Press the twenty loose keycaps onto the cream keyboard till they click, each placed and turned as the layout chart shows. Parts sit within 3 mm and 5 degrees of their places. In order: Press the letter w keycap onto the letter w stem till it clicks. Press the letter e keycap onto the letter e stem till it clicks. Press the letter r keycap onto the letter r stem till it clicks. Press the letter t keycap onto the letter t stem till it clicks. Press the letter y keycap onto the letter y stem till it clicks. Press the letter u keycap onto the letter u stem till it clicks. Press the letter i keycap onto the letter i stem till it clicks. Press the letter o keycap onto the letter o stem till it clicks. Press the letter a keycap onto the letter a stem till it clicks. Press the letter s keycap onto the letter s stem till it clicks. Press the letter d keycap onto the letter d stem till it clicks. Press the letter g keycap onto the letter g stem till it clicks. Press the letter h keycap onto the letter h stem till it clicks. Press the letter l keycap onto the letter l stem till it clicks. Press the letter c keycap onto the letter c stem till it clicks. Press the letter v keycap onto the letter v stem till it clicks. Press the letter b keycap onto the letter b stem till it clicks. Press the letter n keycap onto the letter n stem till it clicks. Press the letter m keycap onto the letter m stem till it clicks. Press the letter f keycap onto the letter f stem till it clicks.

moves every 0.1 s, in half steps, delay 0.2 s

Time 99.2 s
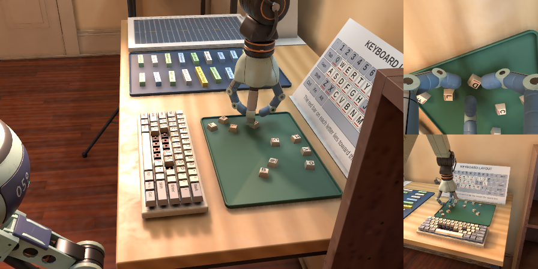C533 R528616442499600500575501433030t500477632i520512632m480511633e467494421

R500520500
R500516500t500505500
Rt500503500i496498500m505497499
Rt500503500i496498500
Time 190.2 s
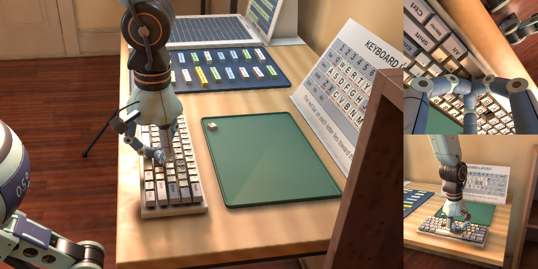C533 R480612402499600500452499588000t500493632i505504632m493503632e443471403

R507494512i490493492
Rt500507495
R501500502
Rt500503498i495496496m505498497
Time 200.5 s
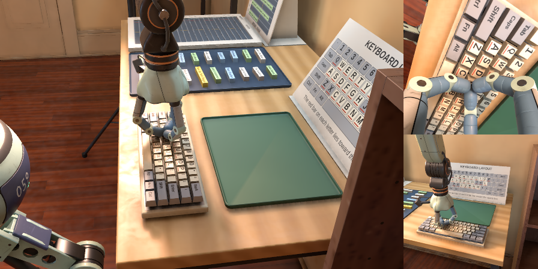C533 R482612419499600500599501511003t500492633i509505632m491505633e444472410

R500502500500508500500t500503498i496498497m504497497
R500504500500516500500t500506496i493496494m508495494
R500504500500520500500t500509493i490494491m511494491
R500502500500518500500t500509494i490494492
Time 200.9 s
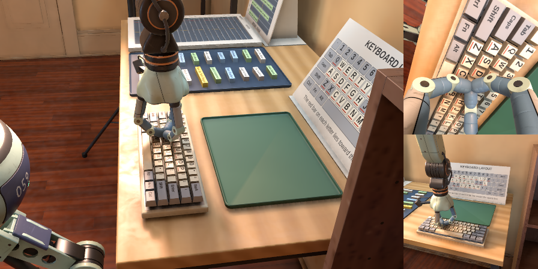C533 R482612419499600500600501509000t500493634i507504634m493504634e444472410

R500496500500512500500
R502490499
R505488491t500507495
R508490484
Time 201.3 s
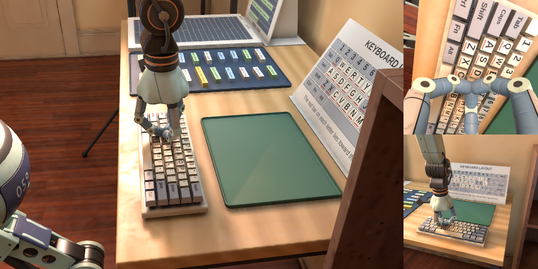C533 R482612419499600500600501497000t500495632i506504632m494504633e444472410

R506494488
hold
hold
hold
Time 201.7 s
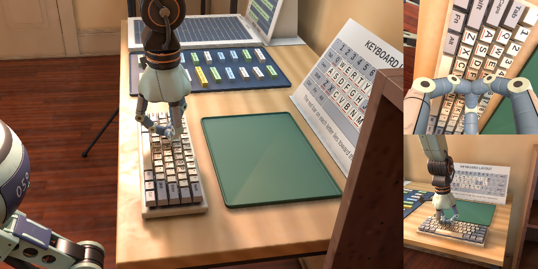C533 R483610416499600500600501496000t500495632i506504632m494504633e442471408

R496506508t500504498i496497497m505496496
R491510517t500502499i498498499m503498498
R494512515
R498510504t500502498i498498498
R500506500
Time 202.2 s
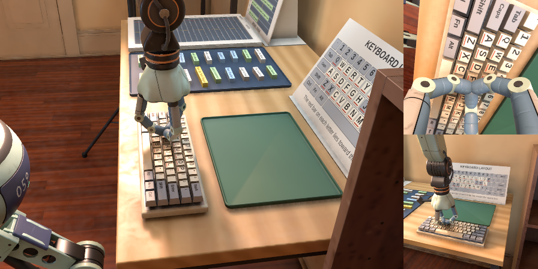C533 R483611418499600500600501496000t500494633i506505632m494505633e443471409

R500502500500502500500t500502498i497499498
R500502500500512500500t500505497i494497496m506496495
R500502500500520500500t500507495i491495493m510494492
R500496500500516500500i491494493
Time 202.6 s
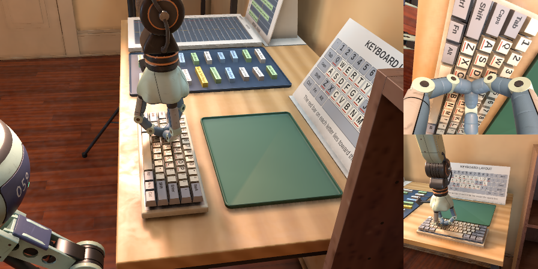C533 R482612419499600500600501496000t500494633i507505632m494505633e444472410

R499490498t500508495m510493492
R503488490
R506490482
R507494487t500503498i496497498m505497497
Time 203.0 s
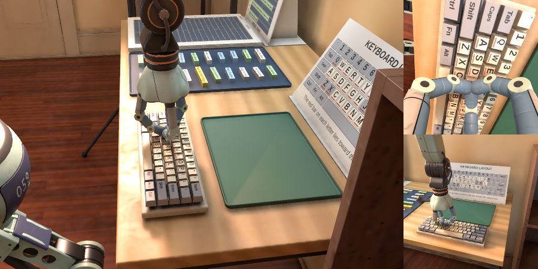C533 R482612419500600500599500486000t500495632i506504632m494504633e443471410

Rt500501499i498498499m503498498
Ri498499499
Ri498499498
hold
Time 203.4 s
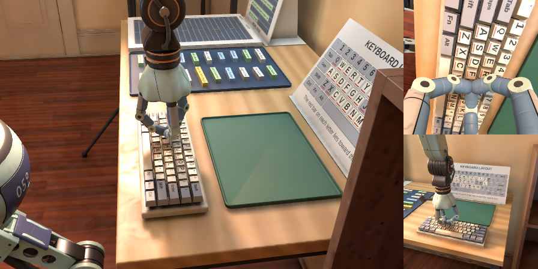C533 R483610416499600500599501486000t500494633i507504633m494504633e442471408

R496504508
R494510518
R494514515
R497514505
R500514500m503499497
